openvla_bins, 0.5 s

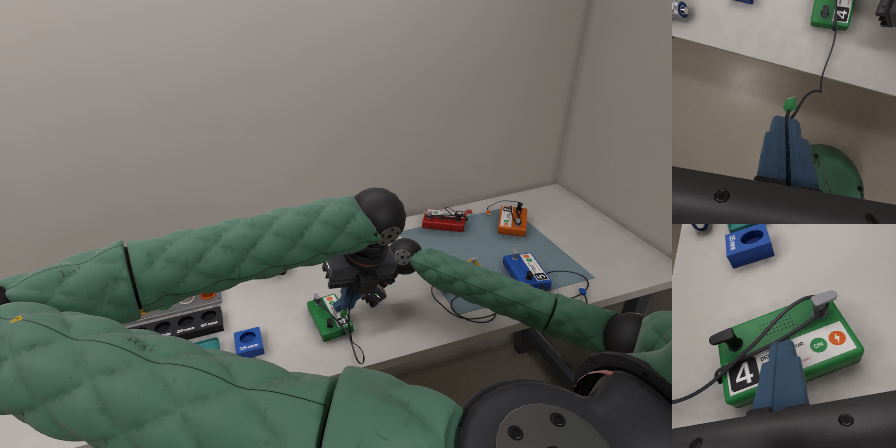R 7 205 1168, -76 61 22, -18 -52 83, 0. L 21 138 835, -18 71 68, 94 -6 32, 1. Camera 845, -8 -84 -54

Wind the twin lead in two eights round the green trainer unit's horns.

127 128 128 128 128 128 0 35 144 126 125 125 131 0
